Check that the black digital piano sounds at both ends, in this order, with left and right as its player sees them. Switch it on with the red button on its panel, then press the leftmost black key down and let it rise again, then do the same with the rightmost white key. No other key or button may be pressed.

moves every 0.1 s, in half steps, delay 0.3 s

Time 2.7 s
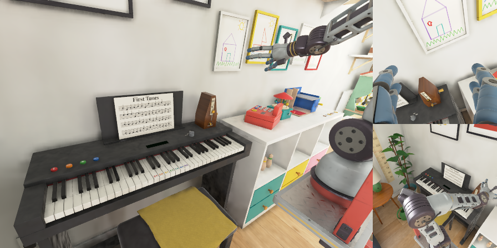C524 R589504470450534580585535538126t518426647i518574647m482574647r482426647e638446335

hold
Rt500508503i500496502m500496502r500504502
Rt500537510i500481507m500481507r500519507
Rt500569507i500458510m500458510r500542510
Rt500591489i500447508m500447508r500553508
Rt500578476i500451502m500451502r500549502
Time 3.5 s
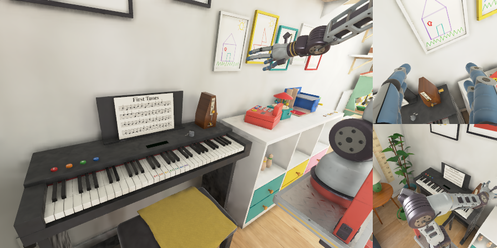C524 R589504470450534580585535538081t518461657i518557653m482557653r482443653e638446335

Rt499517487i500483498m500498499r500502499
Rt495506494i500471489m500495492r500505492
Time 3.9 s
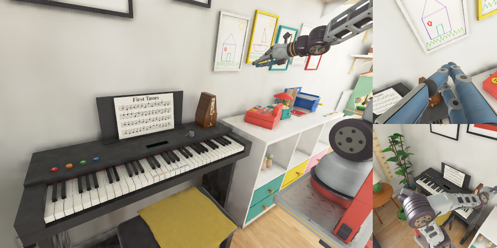C524 R589504470450534580585535538000t518522644i518532658m482512656r482488656e638446335

Rt487478502i500487459m500503463r500497463
Rt494487501i500496473m500505474r500495474
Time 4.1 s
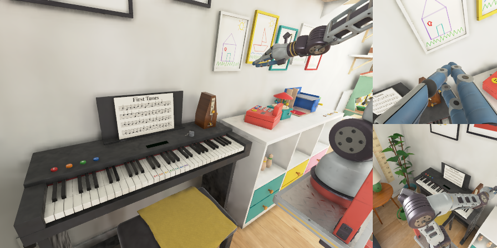C524 R589504470450534580585535538000t516520645i518527656m482507652r482493652e638446335

Rt496493500i500504489m500500488r500500488
Rt498498500i500502495m500503495r500497495
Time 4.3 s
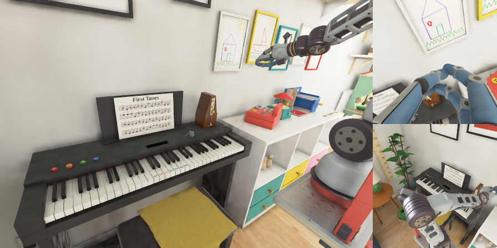C524 R589504470450534580585535538000t505509645i518511629m482506627r482494627e638446335

Rt499499500
Rt500501500i500500498 B500502504
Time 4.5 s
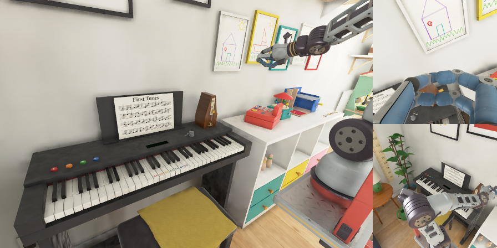C524 R589504470450534580585535538000t501500646i518511613m482509611r482491611e638446335

B500506513
Rt500501500i500499499 B500513527
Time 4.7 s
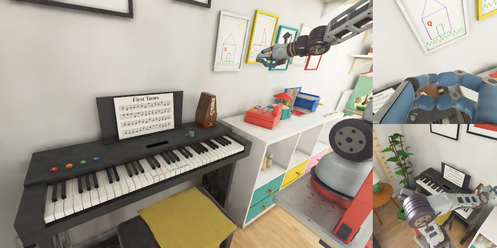C524 R589504470450534580585535538000t500498646i518512610m482509608r482491609e638446335

Rt500501501 B500519541
Rt500500501 B501525553
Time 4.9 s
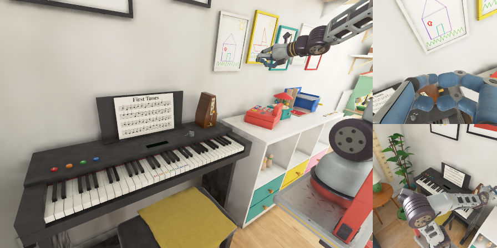C524 R587504470450534579585535539000t500499646i518512609m482511608r482489608e637446334

B502530562
B504534570
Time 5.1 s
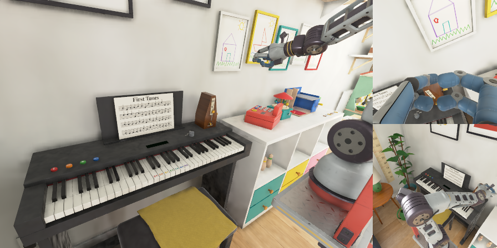C524 R577504464446534577583535543000t500500646i518512609m482511608r482489608e631446330

B506537576
B508538579
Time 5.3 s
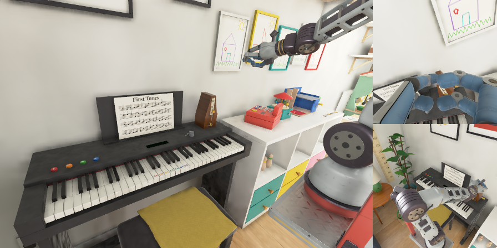C524 R563504456442534574581535547000t500500647i518512609m482511608r482489608e627446327

B510537579
B512534576
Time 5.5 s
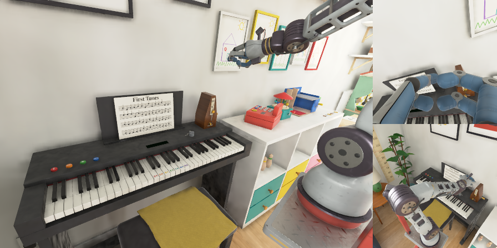C524 R541504441435534568576535555000t500500647i518512609m482511608r482489608e618446319

B513531571
B512527563
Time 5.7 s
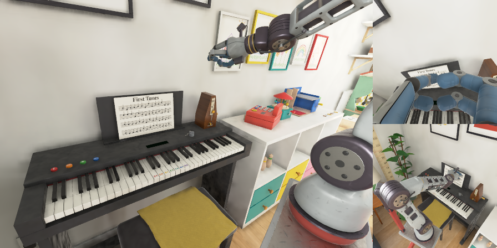C524 R517504421428534560569535563000t500500647i518512609m482511608r482489608e607446309

B511523553
B510517542
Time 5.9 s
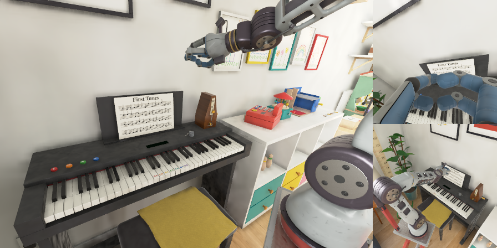C524 R490504396420534549560535572000t500500647i518512609m482511608r482489608e593446295

B508511529
B504506515
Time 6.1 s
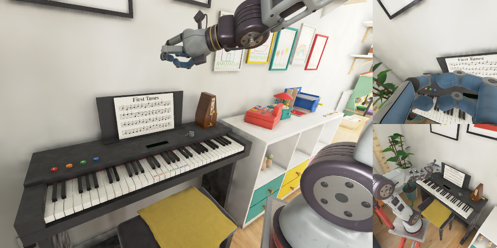C524 R475504378416534542553535577000t500500647i518512609m482511608r482489608e587446287

hold
hold
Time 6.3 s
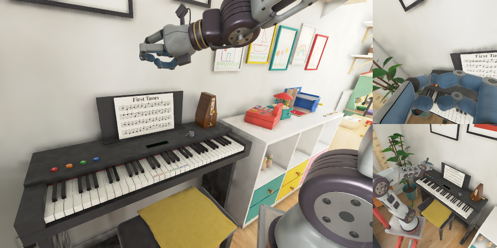C524 R466504366414534537548535580000t500500647i518512609m482511608r482489608e584446283

hold
hold
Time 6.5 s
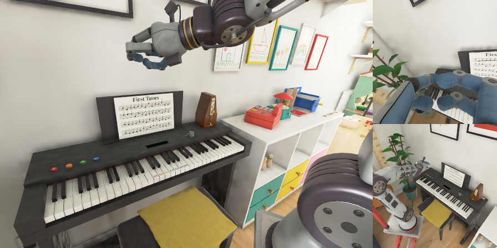C524 R463504362413534536547535581000t500500647i518512609m482511608r482489608e583446282

hold
R494508496497500499500
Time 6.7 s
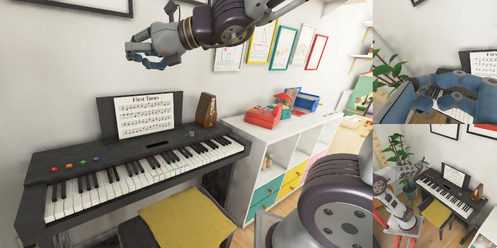C524 R464504363413534536547535581000t500500647i518512609m482511608r482489608e583446282

R485518491494498496500
R469538486490498492500
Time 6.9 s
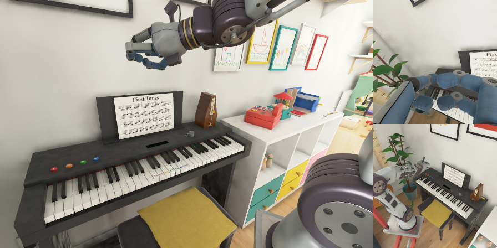C524 R464504363413534536547535581000t500500647i518512609m482511608r482489608e583446282

R457552478484500490500
R445566472480502485500
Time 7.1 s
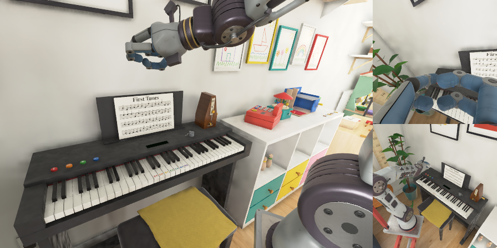C524 R463505363413534535547536581000t500500647i518512609m482511608r482489608e583446283

R439572468479506483500
R435578468478510481500
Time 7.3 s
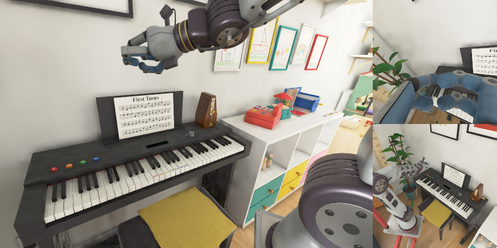C524 R461508361414538534547537580000t500500647i518512609m482511608r482489608e581445285

R436576466479512479500
R436578466481514478500
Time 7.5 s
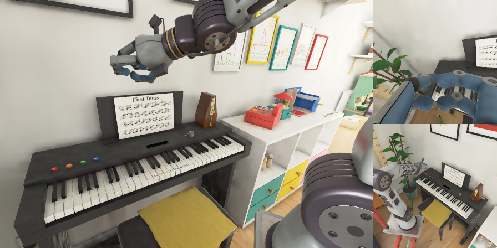C524 R454517358417546531551541576000t500500647i518512609m482511608r482489608e573444293

R435576464481518478500
R435578464486520478500
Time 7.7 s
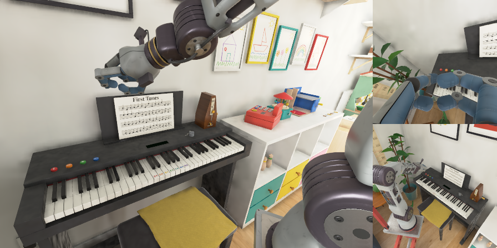C524 R449523355420552531555543572000t500500647i518512609m482511608r482489608e570443295

R435578464488522479500
R434578466491522480500
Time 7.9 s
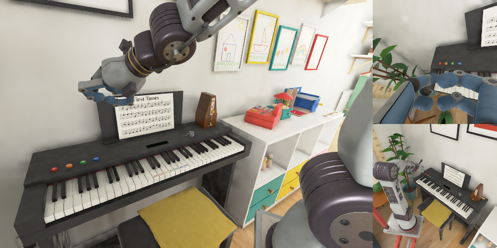C524 R442531352426561531562542566000t500500647i518512609m482511608r482489608e562443300

R433578465493522481500
R435578464496522482500
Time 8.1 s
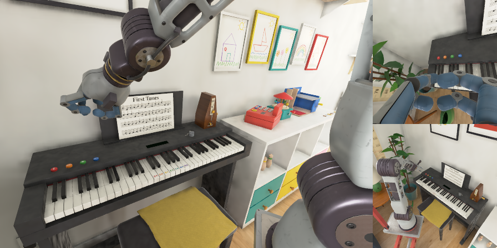C524 R436540348434568532570541558000t500500647i518512609m482511608r482489608e552444302

R438578465497520484500
R442572469498516486500
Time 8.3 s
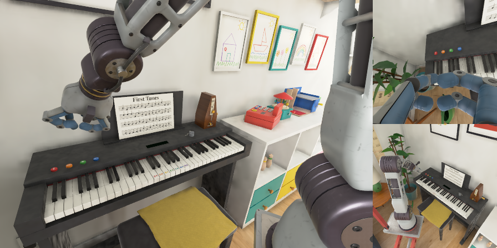C524 R429548344442574535578537551000t500500647i518512609m482511608r482489608e540447304

R448564473499514489500
R462544480501508493500
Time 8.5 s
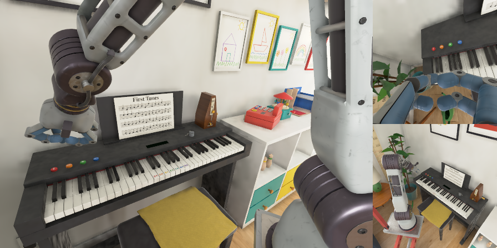C524 R421558340452579539585531542000t500500647i518512609m482511608r482489608e523453304

R476528487501504497500
R490512493
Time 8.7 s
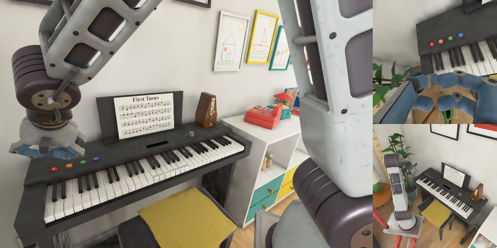C524 R416564338457581540588528538000t500500647i518512609m482511608r482489608e518455304

R497504497500500500500
hold
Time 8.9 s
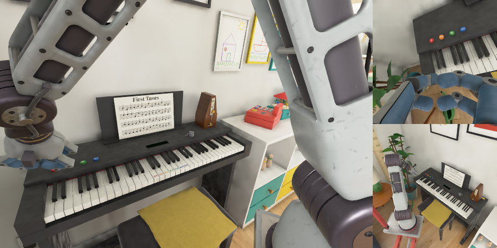C524 R412570335461582542590525535000t500500647i518512609m482511608r482489608e509460302

hold
hold
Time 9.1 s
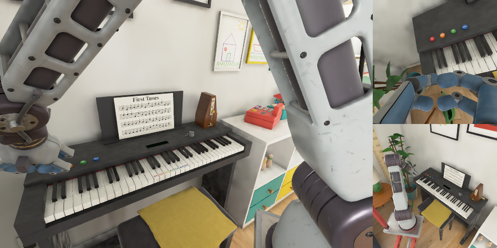C524 R411571335462582543591525534000t500500647i518512609m482511608r482489608e509460302

hold
R501500502
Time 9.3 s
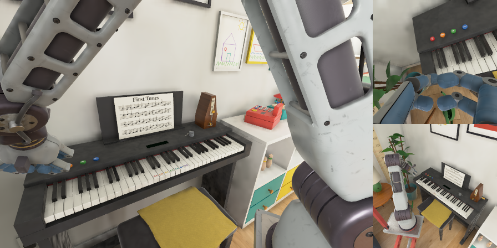C524 R411571334462582543591524535000t500500647i518512609m482511608r482489608e509460302

hold
R501500502
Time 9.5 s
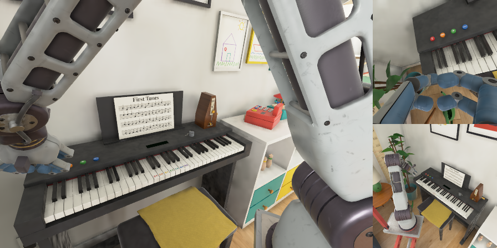C524 R411571334462582543591525535000t500500647i518512609m482511608r482489608e509460302

hold
hold
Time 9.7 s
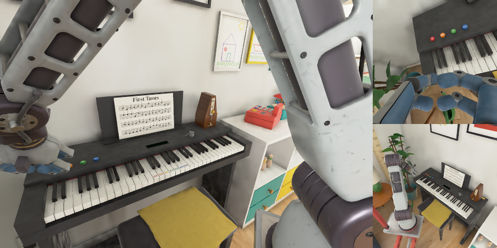C524 R411571335462582543591525535000t500500647i518512609m482511608r482489608e509460302

hold
R493506510
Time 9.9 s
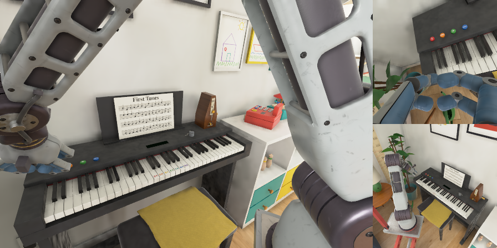C524 R411571335462582543591525535000t500500647i518512609m482511608r482489608e509460302

R484512523
R470526545
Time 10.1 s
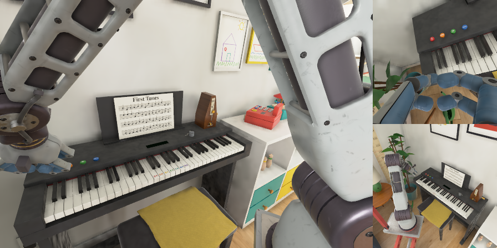C524 R411571335462582543591525535000t500500647i518512609m482511608r482489608e509460302

R456534562
R447544577
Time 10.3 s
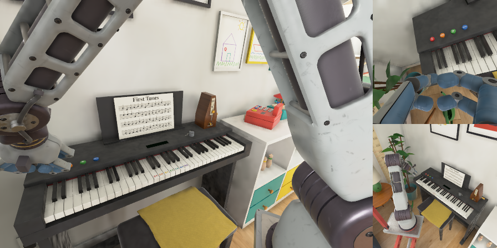C524 R410572336462582543591525535000t500500647i518512609m482511608r482489608e507462303

R443546583
R442548584
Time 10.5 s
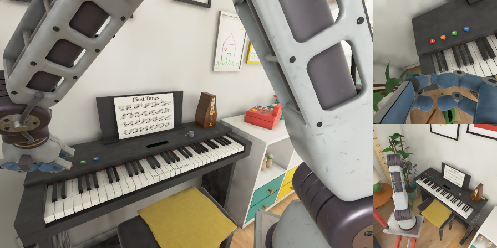C524 R408574339462582542591525535000t500500647i518512609m482511608r482489608e505463305

R443546581
R450546573
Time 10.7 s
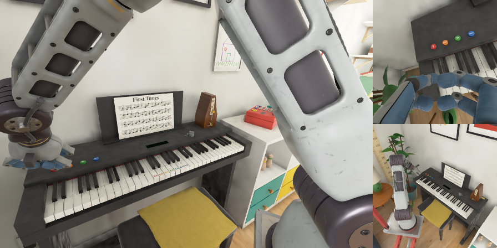C524 R401579349462582542591524534000t500500647i518512609m482511608r482489608e496471311

R459546560
R472542539
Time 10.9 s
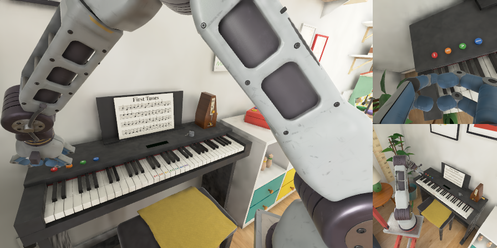C524 R395584358462582542591524534000t500500647i518512609m482511608r482489608e491477316

R485540520
R494536507
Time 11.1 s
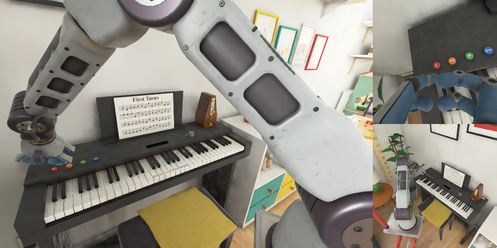C524 R391588364462582542591524534000t500500647i518512609m482511608r482489608e489480318

R499532503
R500524500
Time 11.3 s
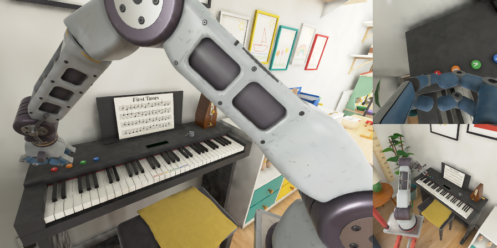C524 R388593369462582542591524534000t500500647i518512609m482511608r482489608e485485321

R500520500
R499512498
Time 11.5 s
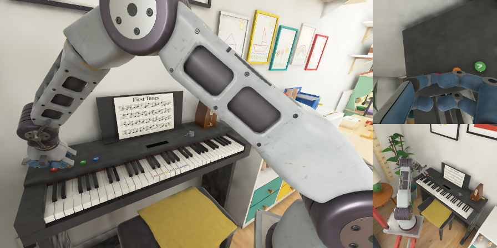C524 R387597370462582542591524534000t500500647i518512609m482511608r482489608e483488322

hold
hold
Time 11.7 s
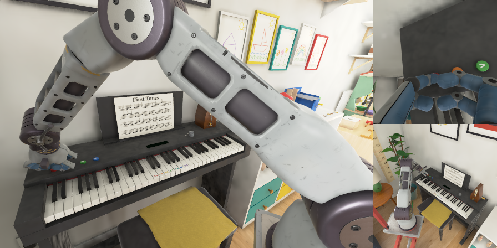C524 R387599370462582542591525535000t500500647i518512609m482511608r482489608e482489323

R500490500
R502478499
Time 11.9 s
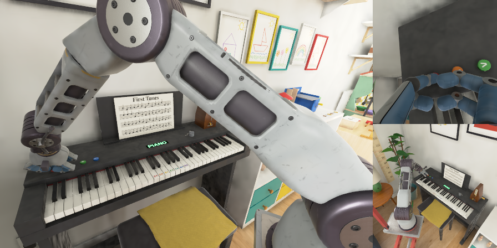C524 R387600370461582542591525534000t501500647i518512609m482511608r482489608e482490323

R505464491
R513462481
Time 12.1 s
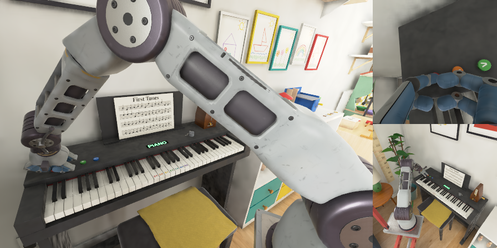C524 R387600370461582542591525535000t501500647i518512609m482511608r482489608e482490323

R527476457
R540500438
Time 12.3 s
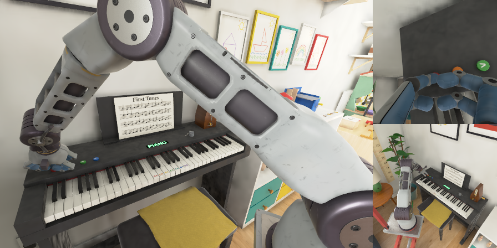C524 R387598370461582542591525535000t500500647i518512609m482511608r482489608e483489322

R548514423
R550520422
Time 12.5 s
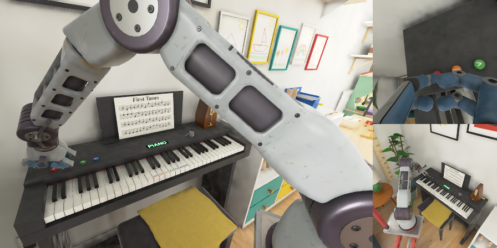C524 R388594368461582542591525535000t500500647i518512609m482511608r482489608e485485321

R544526432
R532532450
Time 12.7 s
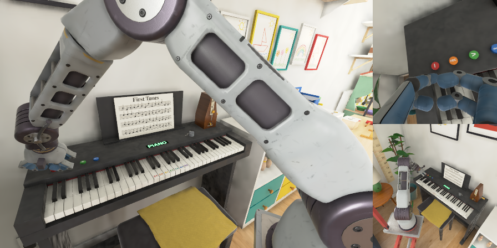C524 R392594361461582542590525535000t500500647i518512609m482511608r482489608e487482318

R518536472
R508538490
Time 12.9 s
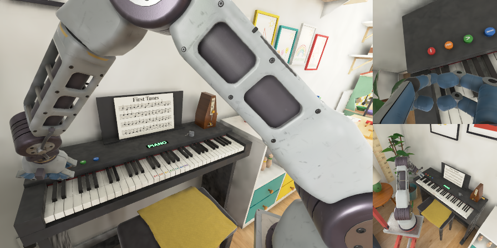C524 R398596351461582543590525535000t500500647i518512609m482511608r482489608e489478312

R502534499
R500528500
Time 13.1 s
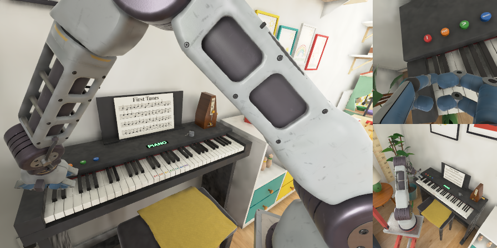C524 R401599348461582543590525535000t500500647i518512609m482511608r482489608e489478311

R500524500
R500520500
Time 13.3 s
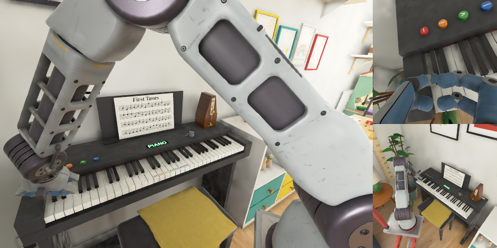C524 R402604346462582543591525535000t500500647i518512609m482511608r482489608e486481310

R500512500
hold
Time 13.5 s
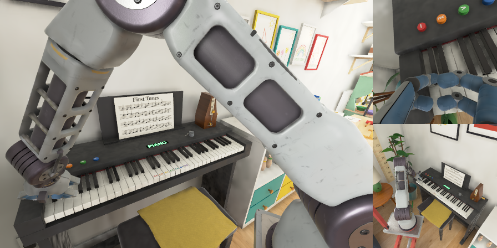C524 R402606346462582543591525535000t500500647i518512609m482511608r482489608e486481311

hold
R500490500
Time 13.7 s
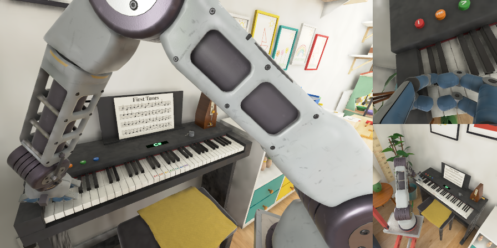C524 R402608346461582542591525535000t500500647i518512609m482511608r482489608e485483311

R501476502501500502500
R503452501501500506500
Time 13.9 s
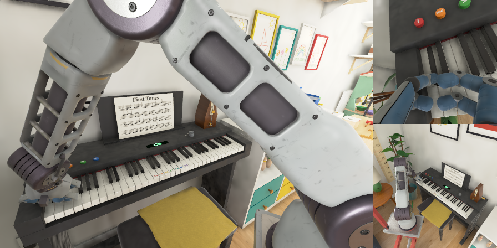C524 R402608346461582542590525535000t500500647i518512609m482511608r482489608e485483311

R506436504502500508500
R519430513502502508500
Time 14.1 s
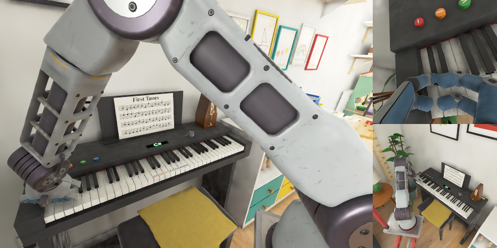C524 R402608346461582542591525535000t500500647i518512609m482511608r482489608e485482311

R537438527502506505500
R559454543503508501500
